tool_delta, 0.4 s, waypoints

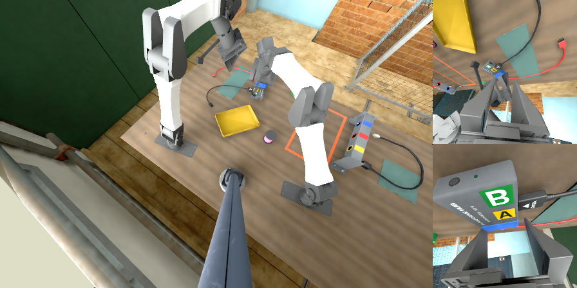R 239 599 614, 20 80 57, -94 0 33, 75. L 52 464 572, 44 90 4, -27 9 96, 36. Camera 621, 0 92 39, 100 0 0

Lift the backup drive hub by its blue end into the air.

R503497505502500500480 L500500500500501499500
